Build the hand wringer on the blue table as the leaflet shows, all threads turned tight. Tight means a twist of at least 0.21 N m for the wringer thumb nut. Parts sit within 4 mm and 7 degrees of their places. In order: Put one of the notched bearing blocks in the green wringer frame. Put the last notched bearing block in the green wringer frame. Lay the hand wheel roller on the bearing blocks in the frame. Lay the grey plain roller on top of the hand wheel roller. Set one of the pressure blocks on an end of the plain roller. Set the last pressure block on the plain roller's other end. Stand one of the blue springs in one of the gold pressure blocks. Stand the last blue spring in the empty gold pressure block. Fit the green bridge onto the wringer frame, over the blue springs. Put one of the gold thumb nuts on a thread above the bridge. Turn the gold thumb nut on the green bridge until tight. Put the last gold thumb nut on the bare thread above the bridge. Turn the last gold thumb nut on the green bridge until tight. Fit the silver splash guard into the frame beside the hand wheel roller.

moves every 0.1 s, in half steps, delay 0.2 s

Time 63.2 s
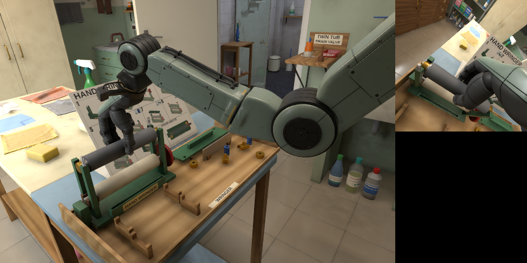C526 R446586402507600493424509565035t519528649i530582650m508582649r487552567e544548355

R502532499
R502516499
hold
R500498500
hold
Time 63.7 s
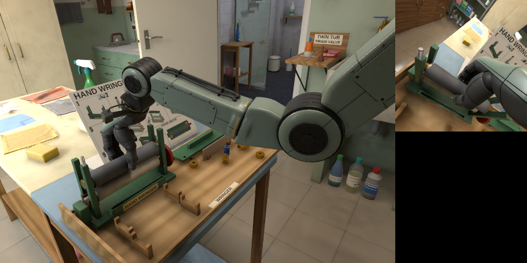C526 R446595402507600493424509565035t519528649i530582650m508582649r487552567e546550354

hold
hold
R502498499t502524493i499488497m500490497
Rt500508498i500496499m500496499
Rt500499500i500501500m500501500
hold
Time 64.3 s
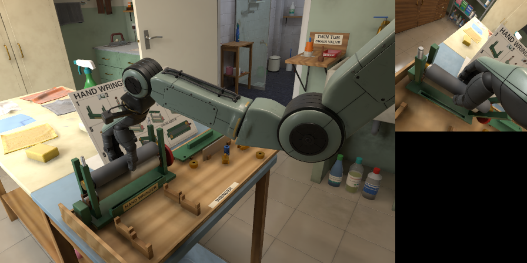C526 R446595402506600494424509565035t519528648i531582650m508583649r487552567e546550354

hold
Rt500499500i500501500m500501500
Rt500498500i500502500m500503500
Rt500494500i500507500m500507500r500498503
Rt500494500i500507500m500507500r500497507
Rt500496500i500505500m500504500r500497508
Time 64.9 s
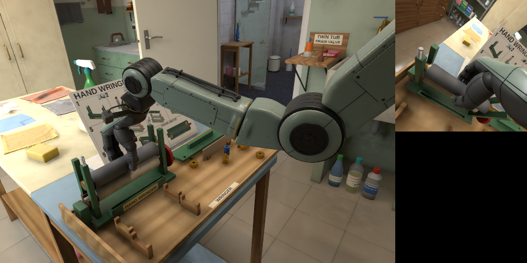C526 R446595402506600494424509565042t519525649i531586650m508586650r487552567e546550354

Rr500498508
hold
R500498500r500500503
R500486500r500500502
R500468500500502500500
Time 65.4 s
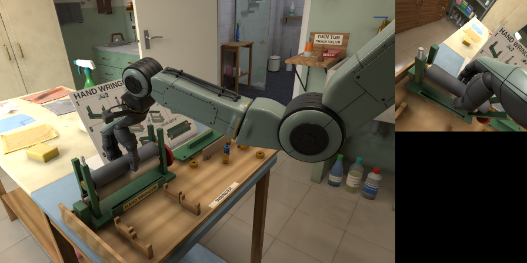C526 R446595402506600493424509565053t519520649i531592650m508592650r487548578e546550354

R506442501501504502500
R512418504499506503500
R538404514499508503500
R566408524499508503500
R592438536498508504500t500501500
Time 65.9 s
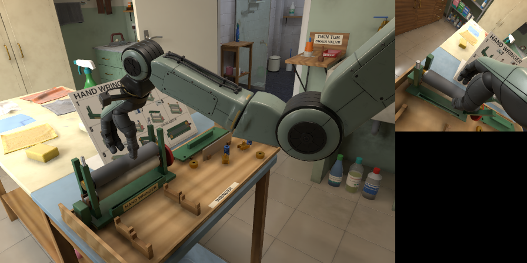C526 R448580402504600493427507568053t519520649i531592650m508592650r487548580e545549355

R609470544497510502500
R619496547498508501500
R619514547498508501500
R617526548498508501500
R614532555498508501500
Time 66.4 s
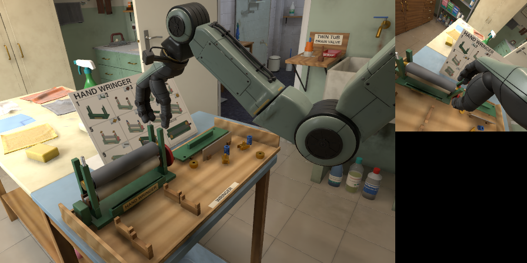C526 R476569413499600493432505573052t519521649i531592650m508592650r487548580e562558357

R610538560499508503500
R604544561499508503500
R599548565499510503500
R592550569501510502500
R587556572501510502500
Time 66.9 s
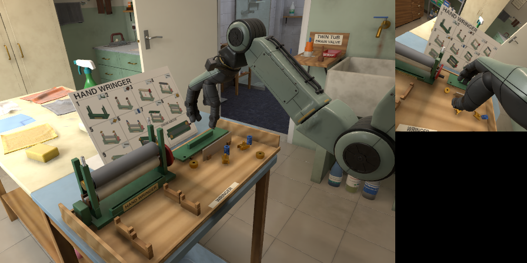C526 R506579429495600492438504578052t519521649i531592650m508592650r487548580e580564355

R584560574500510504500
R579562575500510504500
R577562574500510504500
R569556570502510503500
R560546559501510502500
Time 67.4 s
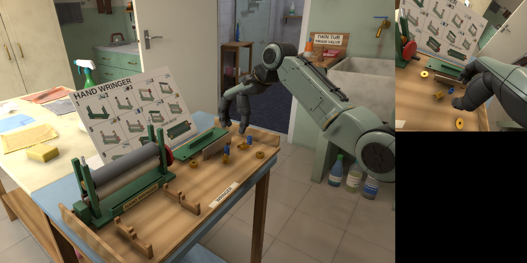C526 R529595449490599492445502584052t519521649i531592650m508592650r487548580e589565357

R541532540
R521518522503504501500
R509508511
R505504504
R501500502
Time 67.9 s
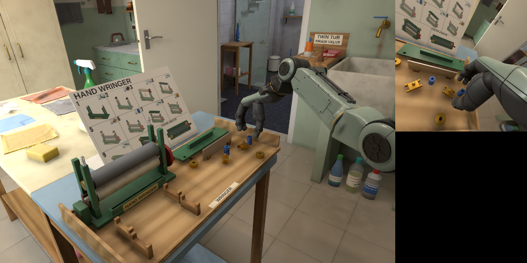C526 R541604461488599493451500587052t519521649i531592650m508592650r487548580e591564360

hold
hold
hold
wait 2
R494508499t500502500i500498500m500498500
R490518495t500505500i500494500m500495500
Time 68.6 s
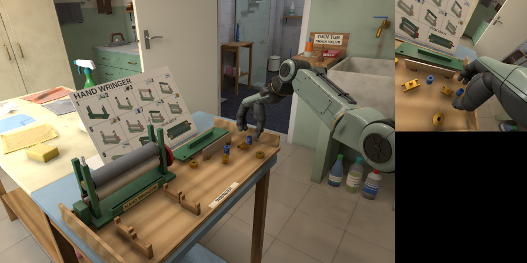C526 R541605462488599493451500587052t519521649i531592650m508592650r487548580e591564360

R485526491
R481532489t500505500i500495500m500495500
R481536489t501500500i500499500m500499500
R485536491t501508499i500495499m500496499r500500499
R491528494t500501500i500499500m500499500r500501500
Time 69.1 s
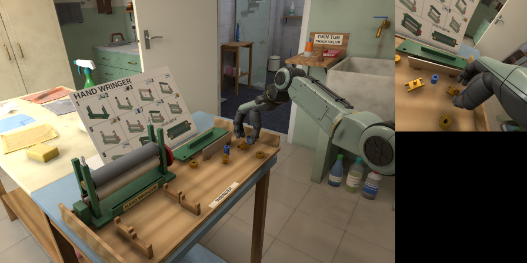C526 R537612460488599493451500587040t519526649i531585650m508586650r487548580e590565358

R498520497t500504500i500497500m500498500r500501500
R500512500t499498500i500501500r500500501
hold
R500500500t500499500
Rm500501500
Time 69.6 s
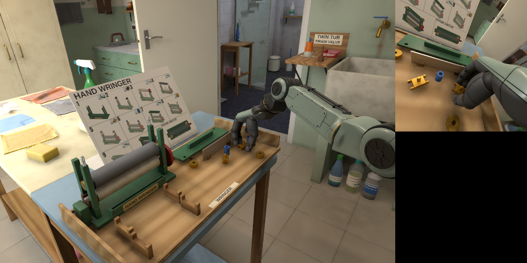C526 R536617459488599493451500587036t519528648i531583650m508584649r487549580e590565358

hold
hold
hold
Ri500501500
Rt500503500i500497500m500497500
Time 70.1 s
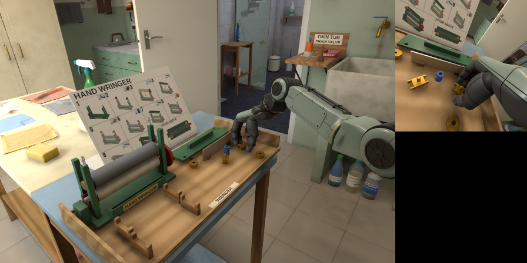C526 R536617459488599493451500587037t520528648i531584650m508584649r487548580e590565358

Rt500507500i500494500m500493500
Rt500510500i500490500m500490500
Rt500504500i500496500m500497500
Rt500505499i500498500m500499500r500500499
Rt501510497i499496499m500497498r500500496
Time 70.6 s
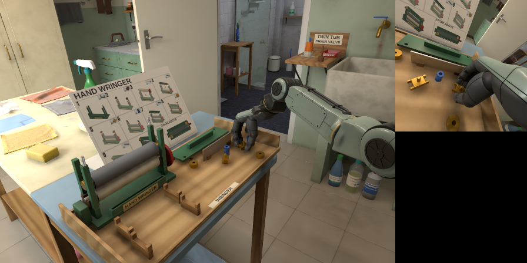C526 R536617459488599493451500587021t520536649i531576650m508576650r487548580e590565358

Rt502517495i499493498m499492497
Ri499492497r500500496
R500496500t501515495i499491497m499492497r500500497
R500488500r500500497
R493476493500506500500r500500497
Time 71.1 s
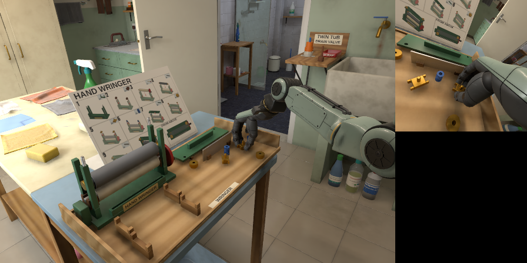C526 R536617459488599493451500587018t520539648i531576649m508576649r487549575e590565358

R482462480500512500500r500501497
R465446465500522500500
R451430451500532500500r500501497
R439422439500540500500
R434418435500544500500r500501497
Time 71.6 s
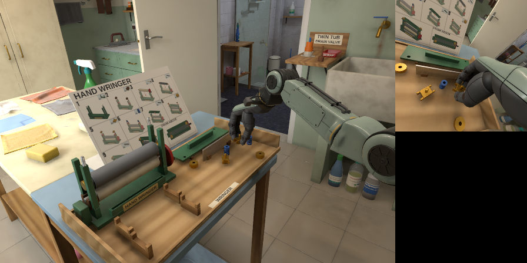C526 R529605452487599496466500594018t520539647i531576649m508576649r487550571e589566352

R428420437497544499500
R420422442497544499500
R411428448499546498500t501515496r499501499
R403436453499546498500
R395444459498546501500
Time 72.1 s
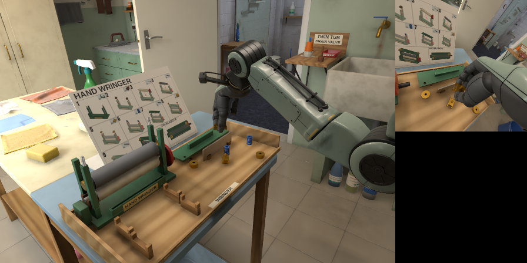C526 R508583436486599502509499600018t519539648i531576649m508576649r487551568e576564351

R388452463498546501500
R389458469499542498500
R401466476499538498500
R410472479498534501500
R421480482498530501500
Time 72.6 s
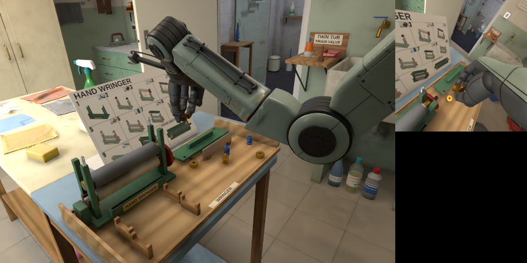C526 R480571427488599507549499587018t519539648i531576649m508576649r486551567e545549357

R435490485500524500500
R459508491500514500500
R483522496
R497522499499500503500
R502514499499500503500
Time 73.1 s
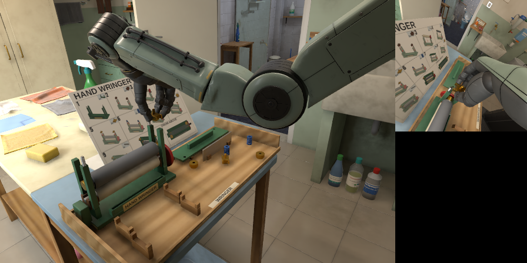C526 R465571423490599509564499577018t519539648i531576649m508576649r486551567e531536358

R502508499
R500504500
hold
hold
hold
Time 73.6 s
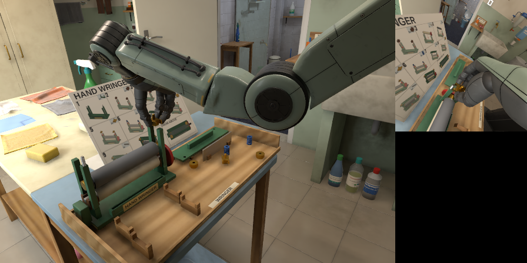C526 R465574423489599509564500576018t519539648i531576649m508576649r486551567e531537358

hold
R500500500
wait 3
R502504499501500502500
R502508499
R501512497501500502500
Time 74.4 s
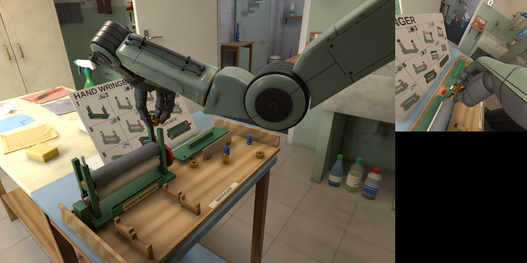C526 R465574423489599509564500576018t519539648i531576649m508576649r486551567e532537358

R499514498502498503500
R500514500
R502508499
R500504500
hold
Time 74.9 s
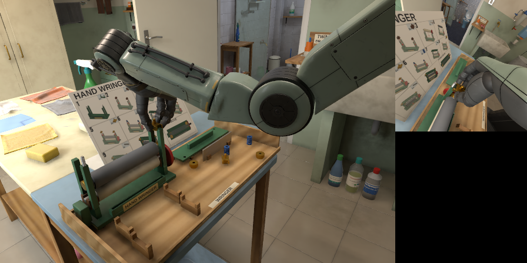C526 R465577423487599510564501577018t519539648i531576649m508576649r486551567e533539357

hold
hold
R500508500
R500518500
R500530500
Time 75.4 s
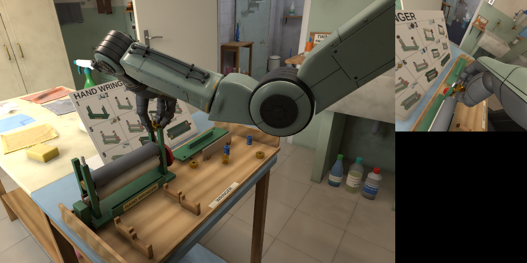C526 R465578423487599510564501577018t519538648i531576649m507576649r486551567e534539357

R500536500
R500530500
R500516500
R500506500
hold
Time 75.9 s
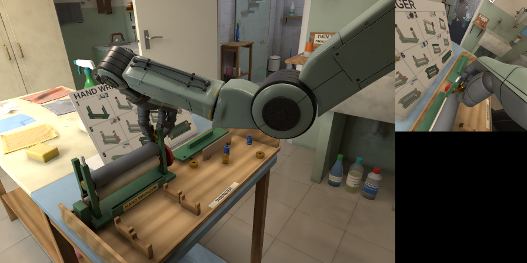C526 R465586423487599510564501577018t519538648i531576649m507576649r486551567e534540357

hold
Rt501508498i499496499m500496499
Rt501500500i500500501m500499500
Rt500499500i500501500m500501500
hold
R500502500t500499499i500501499m500501499
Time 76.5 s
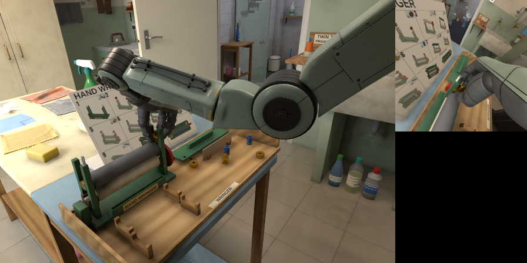C526 R465586423487599510564501577021t520537648i531577650m508577649r486551567e534540357

Rt500499500m500501500
Rt500495500i500505500m500505500r500500501
Rt500491501i500506501m500506501r500498506
Rt500490501r501497508
Rt500491501r501497508
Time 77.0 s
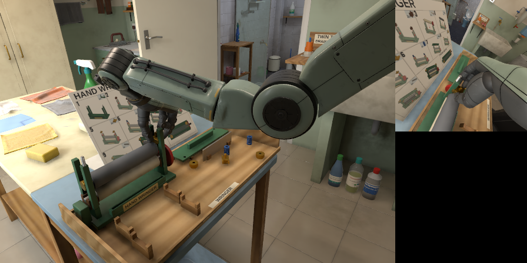C526 R465586423487599510564501577029t519533648i531581650m508581649r486551569e535540357

R500496500t500493501r501499506
R500488500500498500500r500500504
R500470500499488498500t501500500m501501500
R503450501500472496500t500503500r500500502
R510444505500456493500t500504500r500500501
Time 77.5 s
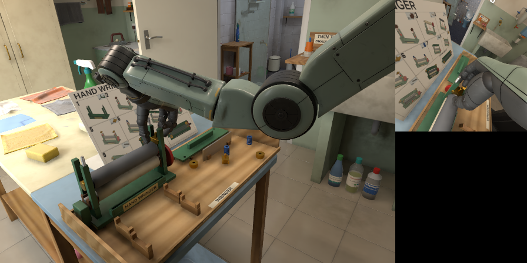C526 R465583423487599509561501580040t519524649i531583650m508584650r487548579e535541357

R522450507499446491500
R532464513499440491500i500501500
R545492518499436491500
R559516521499434491500
R568536525500434493500
